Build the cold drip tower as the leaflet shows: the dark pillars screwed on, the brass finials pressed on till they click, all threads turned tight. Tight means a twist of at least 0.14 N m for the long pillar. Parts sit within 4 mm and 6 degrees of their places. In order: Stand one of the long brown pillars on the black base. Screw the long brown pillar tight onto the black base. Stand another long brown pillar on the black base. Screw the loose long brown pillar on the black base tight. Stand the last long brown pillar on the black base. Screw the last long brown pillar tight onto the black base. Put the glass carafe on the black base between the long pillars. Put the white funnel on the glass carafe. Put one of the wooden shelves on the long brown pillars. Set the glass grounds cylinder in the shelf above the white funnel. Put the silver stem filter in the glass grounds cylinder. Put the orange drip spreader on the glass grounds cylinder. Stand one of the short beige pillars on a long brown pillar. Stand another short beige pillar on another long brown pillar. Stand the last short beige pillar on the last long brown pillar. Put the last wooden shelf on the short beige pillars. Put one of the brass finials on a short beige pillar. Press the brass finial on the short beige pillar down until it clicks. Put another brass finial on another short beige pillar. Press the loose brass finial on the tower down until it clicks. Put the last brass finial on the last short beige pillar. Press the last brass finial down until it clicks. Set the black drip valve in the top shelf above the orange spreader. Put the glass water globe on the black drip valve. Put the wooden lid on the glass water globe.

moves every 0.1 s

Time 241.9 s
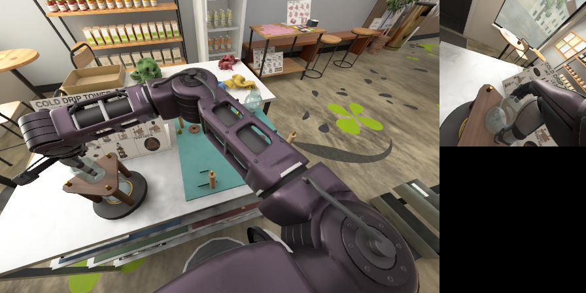C552 R401588298499600500411499546069t512497605i520579606m505579606r491535548l482535544e486541311 E472552

R500493499t500497500m500506500r500498506l501498505
R501487499r500499503l500499502
R503480502l501498503e503486500
R505477506t500505500i500495500m500495500r500500504l500499503
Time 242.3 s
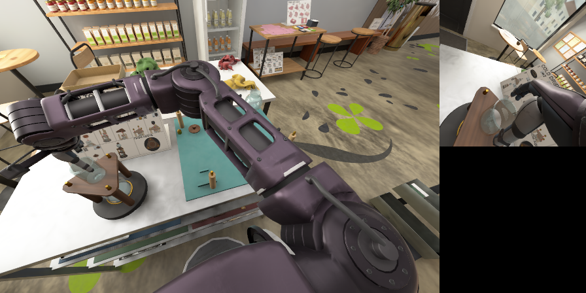C552 R401582299499600500411499546073t513497605i520582605m505582606r491534552l482533548e486537311 E472552

R512483516500502500500t500511500i500488500m500489500
R520494526500503499500m500489500
R527502536500503500500t500510500i500489500m500488500
R531506540500504500500t500510500i500489500m500488500
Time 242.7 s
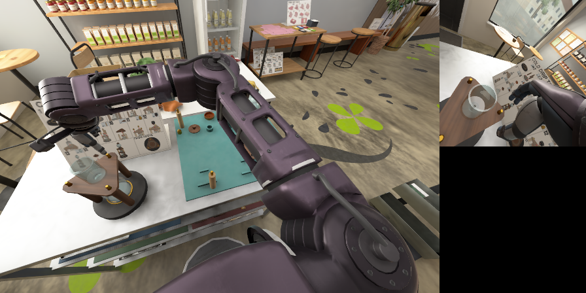C552 R410580311499600500413499549048t513508605i520568606m505569606r491534556l482532550e495536317 E472552

R533507542500504500500t500510500i500495500m500493500e537504517
R534507541500504499500t500508500i500495500m500494500e536502514
R533507538500504499500t500501499i499497499m500497499
R530507533500504500500t500505499i499493499m500494499r500500498l501501499
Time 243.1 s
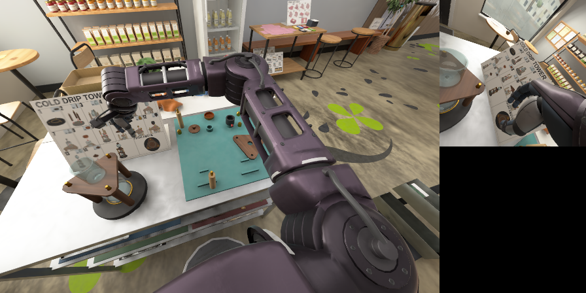C552 R425583329499600500416499555032t513516605i520562605m505561605r491534556l482532550e511538323 E472552

R521505523t500502499i500498499m500498499r500500499l501500500
R513502514501502499500t500508499i500497500m500497499r500500499l501500499
R506500505t500500501i500502501m500502501r500500501l500500501
R501500500500500500500t500499501m500502501
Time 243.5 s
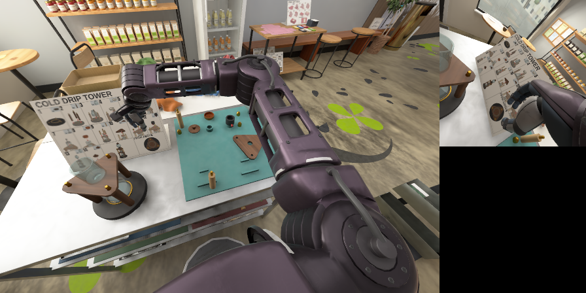C552 R430584335499600501418499557026t513521604i520560605m505559605r491534555l482533550e517540325 E472552

hold
hold
R500499499 B500499500
B499491500
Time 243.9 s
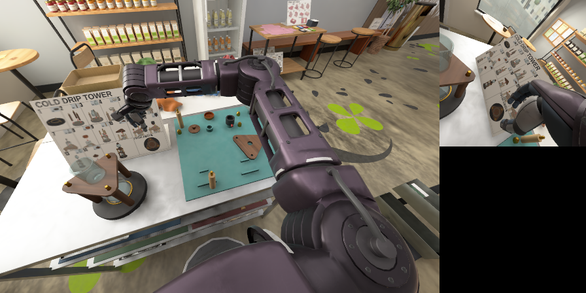C552 R430584335499600500417499556029t513519605i519561606m505561605r491534556l482533550e518540325 E472552

B497478500
B495464500
B494455500
B493452500
